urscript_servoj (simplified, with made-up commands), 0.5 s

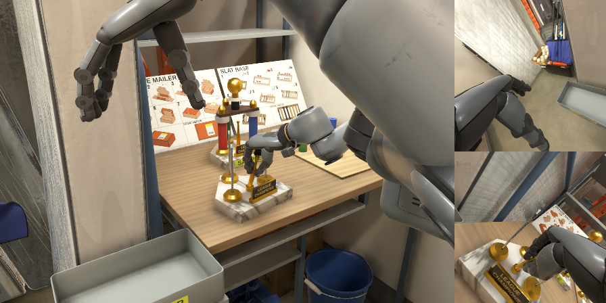R joints 56 43 -79 126 7 -86 86, 510 17 101, 30 -3 -95, 94 18 29, 3, tips 17 37 123, 24 56 125, 6 55 124, -14 43 56. L joints 100 147 -60 124 -84 100 -132, 291 441 408, 0 -1 -100, -64 -77 1, 96, tips 17 13 122, 29 -106 123, 6 -107 125, -18 -107 121. Torso joints 604. Base. Camera -77 650 509, 68 -62 -38, -68 -73 -3
right: servoj([0.9755, 0.7512, -1.3725, 2.1992, 0.1212, -1.4960, 1.4974])
right: rq_move(248)
right: set_thumb([0.017, 0.037, 0.123])
right: set_index([0.024, 0.056, 0.125])
right: set_middle([0.006, 0.055, 0.124])
right: set_ring([-0.014, 0.043, 0.056])
left: servoj([1.7443, 2.5587, -1.0544, 2.1572, -1.4595, 1.7519, -2.3091])
left: rq_move(0)
left: set_thumb([0.017, 0.013, 0.122])
left: set_index([0.029, -0.106, 0.123])
left: set_middle([0.006, -0.107, 0.125])
left: set_ring([-0.018, -0.107, 0.121])
set_torso([0.604])
set_base([0.000, 0.000, 0.0000])

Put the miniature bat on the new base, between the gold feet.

right: servoj([1.0047, 0.7387, -1.2733, 2.1398, 0.3869, -1.4688, 1.4119])
right: rq_move(255)
right: set_thumb([0.019, 0.045, 0.121])
right: set_index([0.023, 0.050, 0.123])
right: set_middle([0.006, 0.052, 0.123])
right: set_ring([-0.013, 0.042, 0.057])
left: servoj([1.7448, 2.5608, -1.0564, 2.1593, -1.4598, 1.7501, -2.3091])
